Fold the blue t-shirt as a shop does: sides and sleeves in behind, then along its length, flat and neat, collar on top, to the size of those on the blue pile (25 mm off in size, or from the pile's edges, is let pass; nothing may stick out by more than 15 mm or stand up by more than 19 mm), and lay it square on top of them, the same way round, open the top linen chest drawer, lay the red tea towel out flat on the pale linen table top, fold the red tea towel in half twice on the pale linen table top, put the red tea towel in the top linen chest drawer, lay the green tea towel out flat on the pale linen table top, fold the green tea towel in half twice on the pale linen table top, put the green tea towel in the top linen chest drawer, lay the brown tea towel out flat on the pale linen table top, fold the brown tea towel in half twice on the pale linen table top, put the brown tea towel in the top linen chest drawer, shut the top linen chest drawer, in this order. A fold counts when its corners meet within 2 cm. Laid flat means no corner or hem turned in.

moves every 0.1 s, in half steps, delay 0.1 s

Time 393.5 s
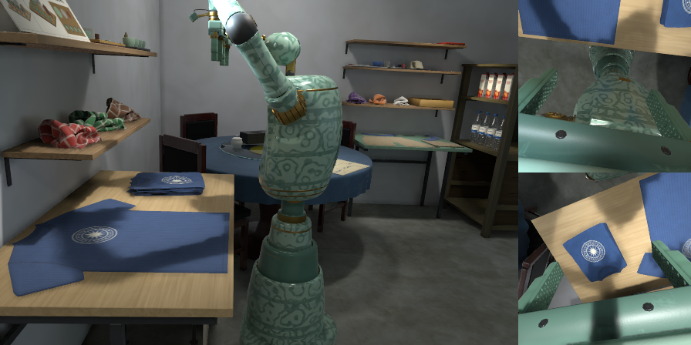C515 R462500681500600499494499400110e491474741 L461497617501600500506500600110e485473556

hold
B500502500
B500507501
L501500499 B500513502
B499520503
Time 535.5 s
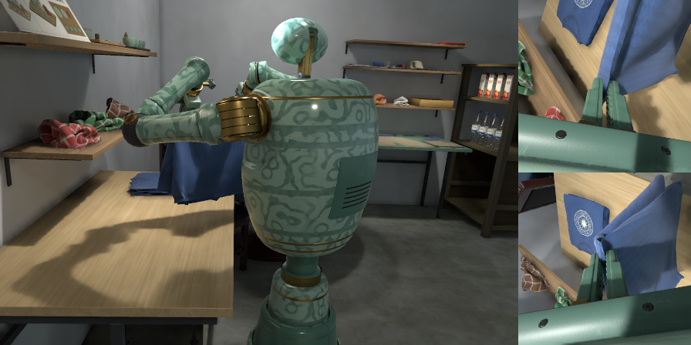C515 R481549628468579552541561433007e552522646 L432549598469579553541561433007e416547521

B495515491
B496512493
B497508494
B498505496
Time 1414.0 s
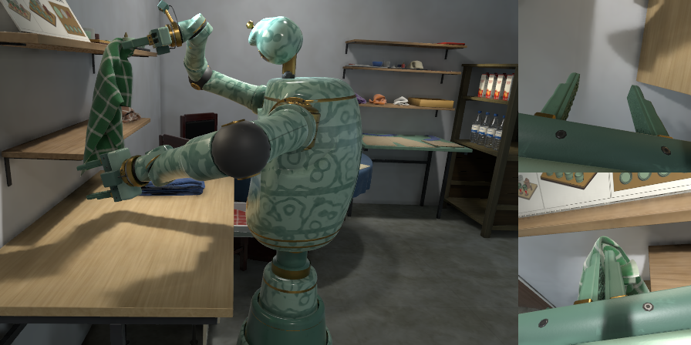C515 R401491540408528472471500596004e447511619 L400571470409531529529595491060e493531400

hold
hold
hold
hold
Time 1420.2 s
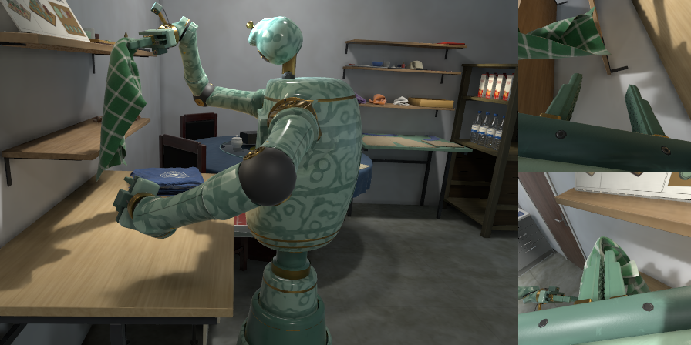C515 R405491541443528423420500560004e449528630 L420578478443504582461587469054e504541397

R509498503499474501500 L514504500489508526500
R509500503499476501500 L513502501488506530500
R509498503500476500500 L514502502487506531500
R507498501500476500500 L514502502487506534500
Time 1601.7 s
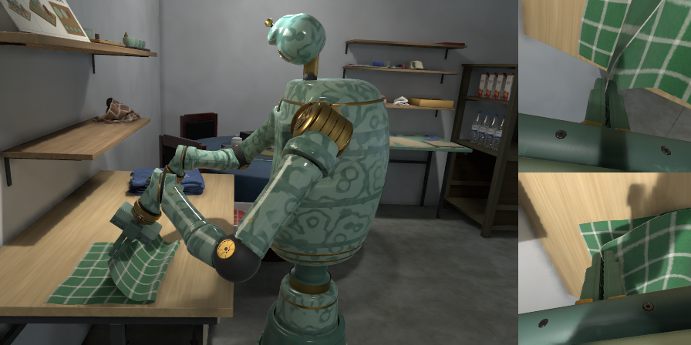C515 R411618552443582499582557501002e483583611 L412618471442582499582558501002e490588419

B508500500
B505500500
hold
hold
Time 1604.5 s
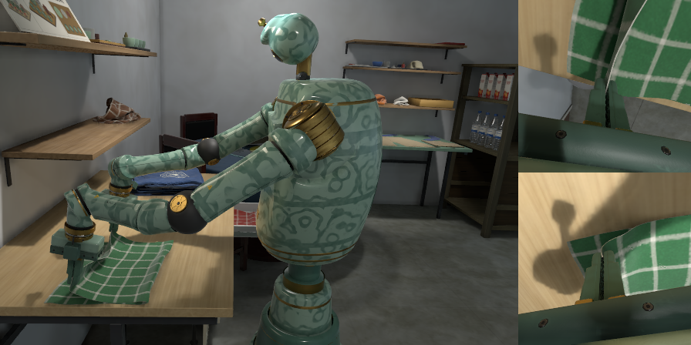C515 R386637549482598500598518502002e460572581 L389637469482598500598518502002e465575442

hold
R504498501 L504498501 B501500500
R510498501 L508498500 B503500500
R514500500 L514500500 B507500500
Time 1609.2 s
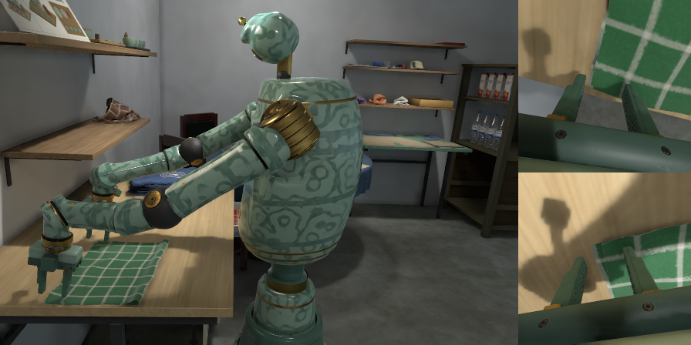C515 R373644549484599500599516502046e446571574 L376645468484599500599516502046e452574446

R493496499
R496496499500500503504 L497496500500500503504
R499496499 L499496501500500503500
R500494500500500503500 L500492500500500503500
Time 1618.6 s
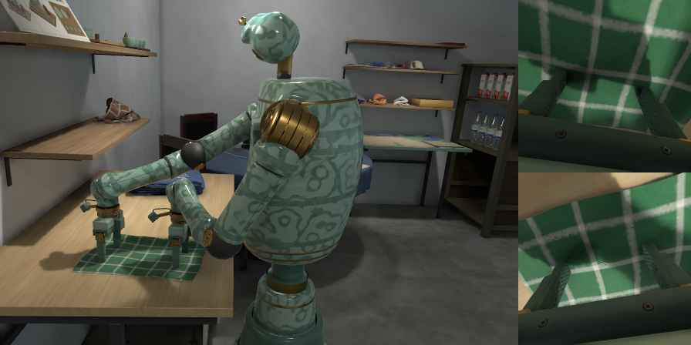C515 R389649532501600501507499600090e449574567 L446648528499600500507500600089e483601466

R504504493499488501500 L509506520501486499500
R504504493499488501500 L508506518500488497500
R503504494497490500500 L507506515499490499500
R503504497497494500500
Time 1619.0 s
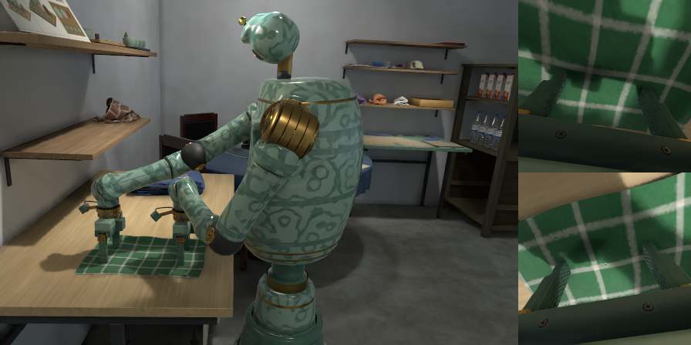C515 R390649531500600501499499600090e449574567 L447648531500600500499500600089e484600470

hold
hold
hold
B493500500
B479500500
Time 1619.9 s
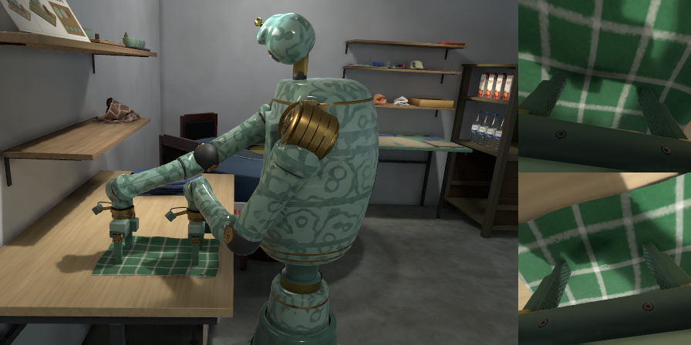C515 R407649531500600501498499600090e468575568 L464648532499600500498500600089e503600471

L503506500 B463500501
B477500500
hold
hold
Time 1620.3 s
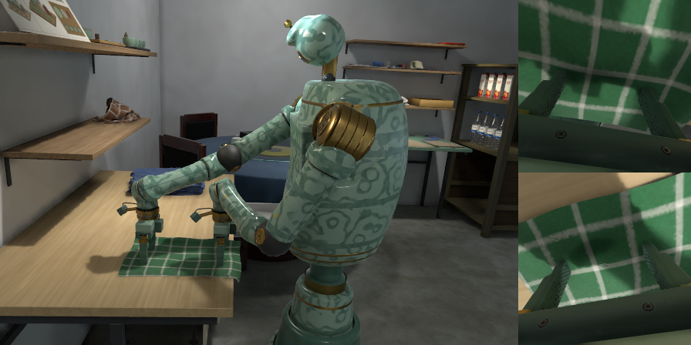C515 R421649531500600500498500600090e479575568 L478648532499600500498500600089e513600471

hold
hold
R500500500500500500500 L500500500500500500500
R500498500 L500498500
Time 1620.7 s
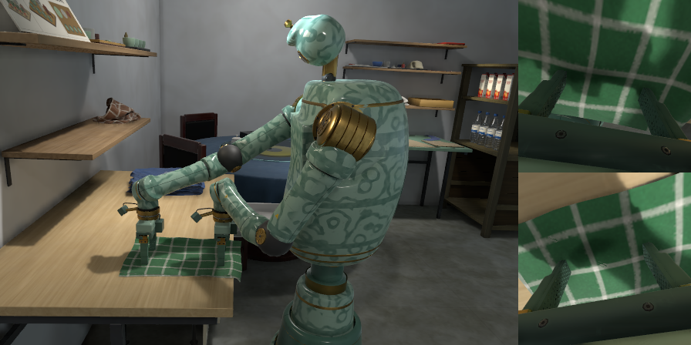C515 R420649531500600501498499600090e479575568 L477648533500600500498500600089e514600471

R499488501 L500490500
R500474503 L503478500
R501466501499498501500 L503468500e493496499
R501466501497500500500 L501466499500502500500e480492492
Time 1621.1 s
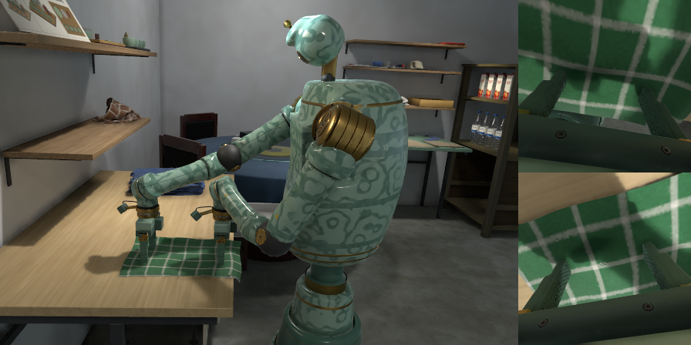C515 R420645531500600501498499600090e478575571 L477645533500600500498500600089e513600471

R499466507499512499500 L497464483500512500500e480494481
R496464513500524500500 L492464468500524500500
R496462516500528500500 L489464456500530500500
R498462517499530499497 L488464455499530499500
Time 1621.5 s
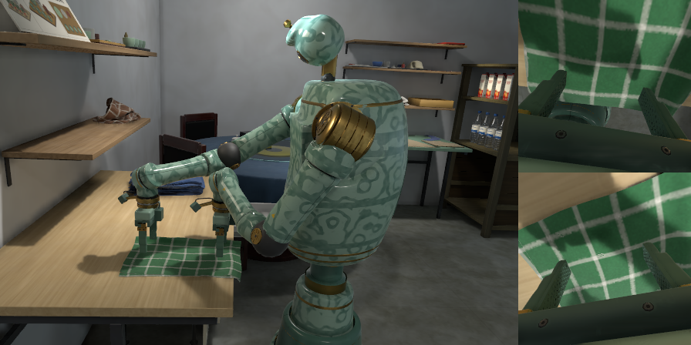C515 R419638533500600500509500600090e478574576 L476638528499600500509500600089e510600466

R499462518500530500497 L486462457499530499500e474490464
R502464516500530500500 L483464459499530499497e456480453
R503464517500530497500 L482464458499532499500e448472445
R505466515500530497500 L482466458499530499500e448466445
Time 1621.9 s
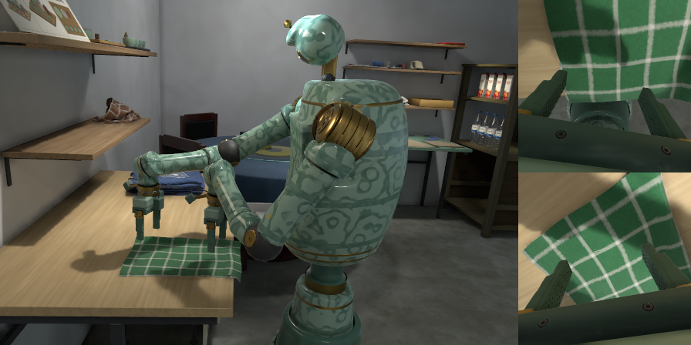C515 R419630537499600500531500595087e477572581 L473630519499600500531500595086e502596456

R506466514500530500500 L479466458500530500500e449462446
R507466513500530500500 L478466460500530500500e455460449
R507468513500530497500 L478466462499530499500e459458453
R509468511500530497497 L475468462499530499500e464458457
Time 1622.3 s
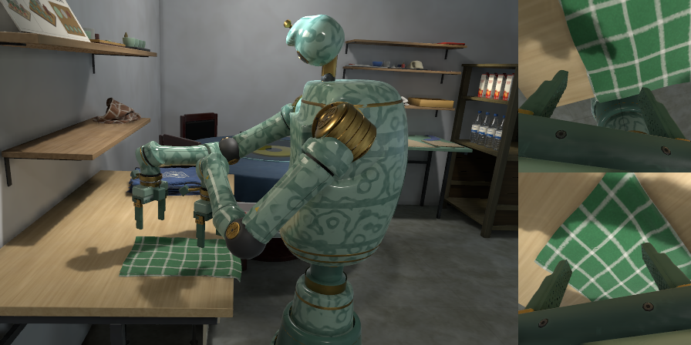C515 R420623540499600500551500586087e477571585 L469623510499600500551500586086e493588445

R512470511500530500500 L475470462500530497500e468460458
R514472511500530500500 L475470465501530499497e472462460
R516474509500530497500 L472472465500530500500e475462465
R516476507500530497500 L471474467500530500500e479464469
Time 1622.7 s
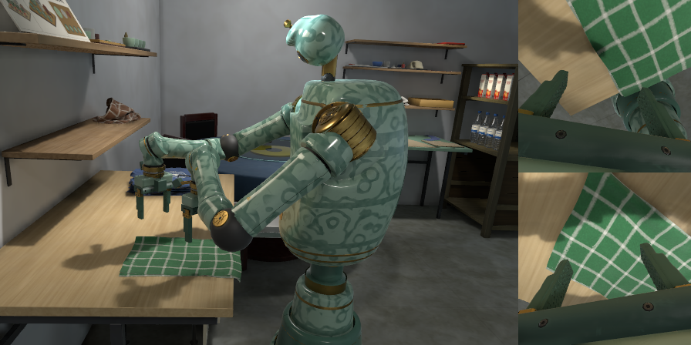C515 R422617542499600500569500572084e477569590 L463616503500600500569500572083e487580437

R516476507500530500500 L469476468500530500500e485470475
R517476505500530500500 L468476470500530500500e492480482
R518478504499530499500 L468478473500530500500
R520482502500530497500 L468482473500530500500
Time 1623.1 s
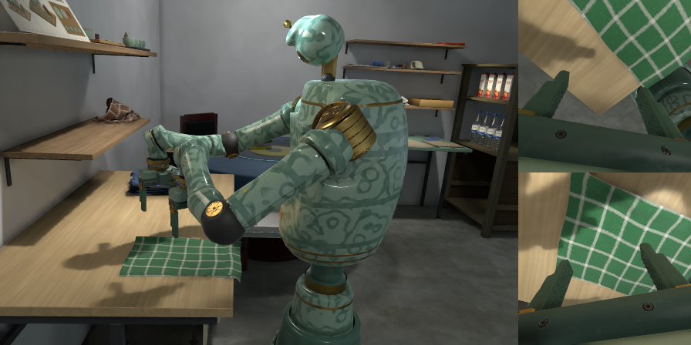C515 R426611543499600500584501555084e477567594 L457611496500600501584500555083e485575432

R521484501500530497500 L467484474499530501500
R520484499500530500497 L467484474499530501497
R521486498500530500500 L465486475500530500500e490482490
R521488495500528497500 L465488478500530500500e488476489
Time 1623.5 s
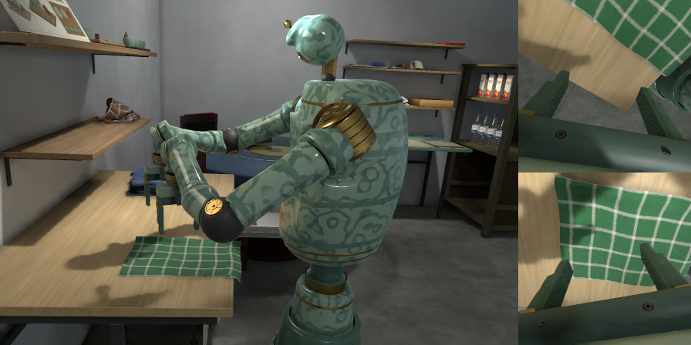C515 R430608543499600500594501535081e477565598 L449608491500600500594500535080e484573431

R522490494500528497500 L464490480499530501500
R521492492499530499500 L464492483499528501500
R524494492500530500500 L464494485500530500500
R522496491500528500500 L466496487500528500500
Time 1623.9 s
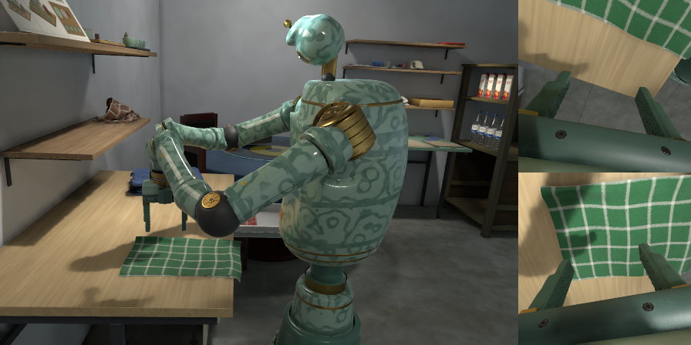C515 R434606542500600500599500513081e476563600 L442606486500600500599500513080e482570431

R515498493499520499500 L479498491501518501500
L493500496
hold
L500498500499500501500
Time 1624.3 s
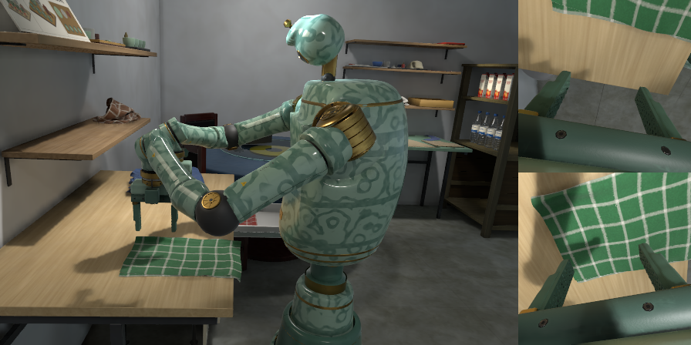C515 R437606541500600500600500502081e476562600 L438606485500600500600500502080e482571432

hold
hold
L503500500 B495497500
B486491500
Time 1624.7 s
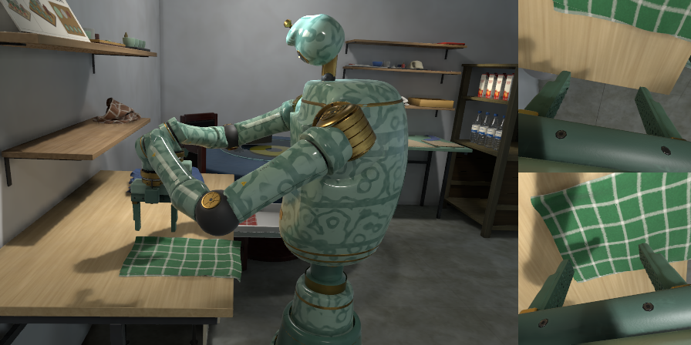C515 R436606541500600500600500502081e477562601 L437606485500600500600500502080e483571432

B476484500
B468478500
L504496504 B463474501
B460472501
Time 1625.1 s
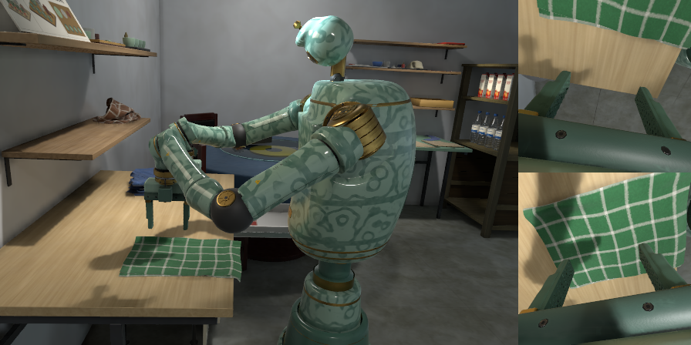C515 R447606549500600500600500502081e489562610 L449606493500600500600500502080e495571441

B461473500
B464475500
B471480500
B480486500
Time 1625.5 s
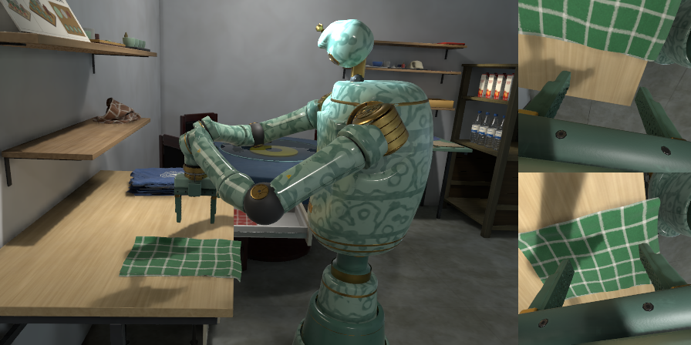C515 R463606560500600500600500502081e504562620 L464606504500600500600500502080e510571452

hold
hold
hold
hold
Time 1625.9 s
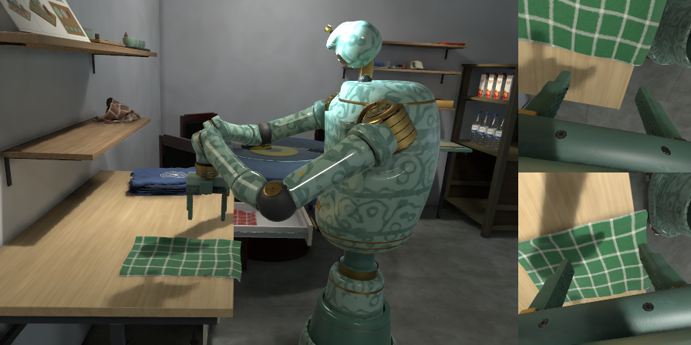C515 R466606562500600500600500502081e506562622 L467606506500600500600500502080e512571453

hold
hold
hold
R511508497500500511497 L511508500500500511497
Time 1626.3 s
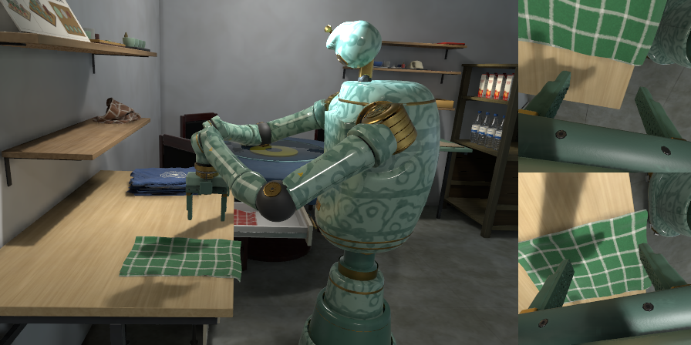C515 R466606562500600500600500502081e506562622 L467606506500600500600500502080e512571453

R525516497499500521500 L525516499499500521500
R534520496499500527500 L533522501499500527500
R532522495499500527497 L531522499499500527500
R530526495501500525500 L530526501499500527500
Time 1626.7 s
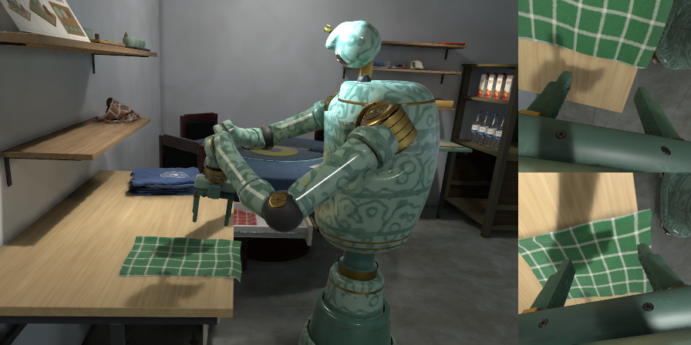C515 R471609561485599499599515502075e511568626 L472610506485599500599515502077e520579449

R530524495501500525500 L530526501499500524496
R531524496499502527500 L530526501499500524500
R532526498499500527497 L530526501499500527500e553540487
R531528499501500525500 L530528501499500527500
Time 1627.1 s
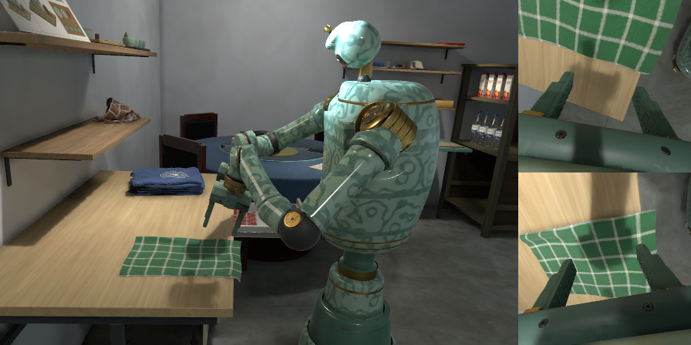C515 R477615561466594499594534502072e518575630 L478615506466594499594534502073e530587446

R530528501501500525500 L531528499499500527500
R531530499499500527500 L531530499499500527500
R534530499498500528500 L535532500499500527496
R538532500498500528500 L538534500498500528500
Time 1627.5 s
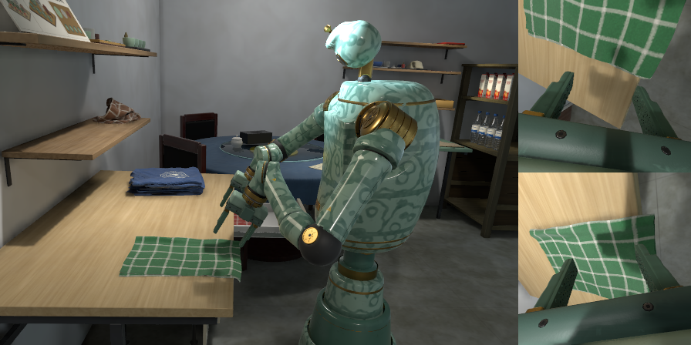C515 R484621560448586499586552502072e526582632 L485621507448586499586552502073e540592442

R538534500499500527497 L537534499499500530500
R535536500501502528500 L534536499499500530500
R533538501501502528500 L531538499499500530500
R524536501499500530500 L524536501498500528500
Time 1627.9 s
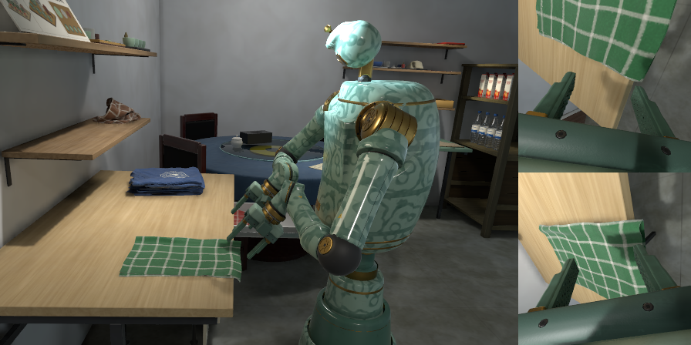C515 R492629561432573499573568501069e534588633 L493629507431573498573569502069e549594438

R517534500499500527500 L518534501499502527497
R510532501499500524500 L510532501499502524500
R506534500499500521497 L506532500499500521500
R503534500501500520500 L503532500501500520500
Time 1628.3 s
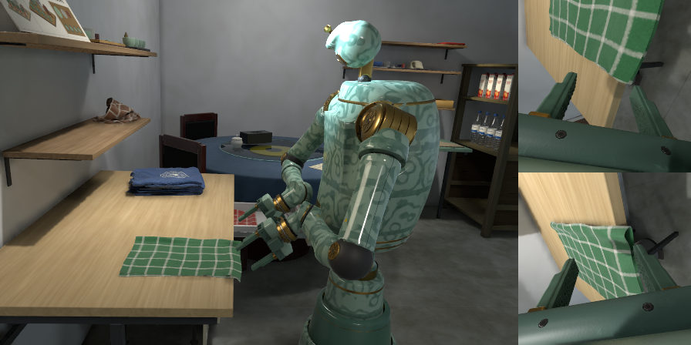C515 R495636561419559499559581501069e539591632 L496636507419559498559581501066e553596438

R503532500501500520500e504510487 L503532500501500520500
R503530500499500518500 L501532499499500518500
R500532500499500518500 L500532500499500518497
R500532500500500517500 L500530500501500520500
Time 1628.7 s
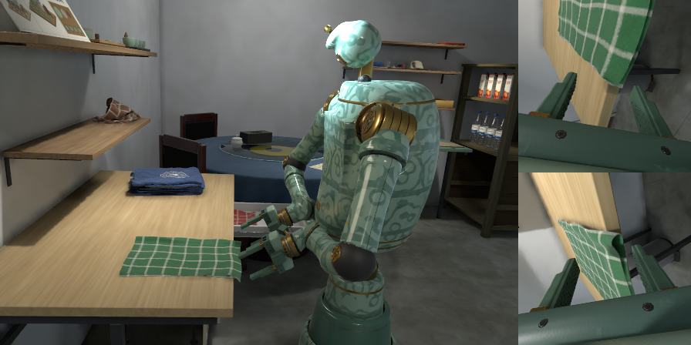C515 R495643560411546499546589501066e540594629 L496643507412547498547588501066e555598440

R500528500500500517497 L500528500500502517500
R501518501500500511497 L500518500
L501506499500500503500
hold
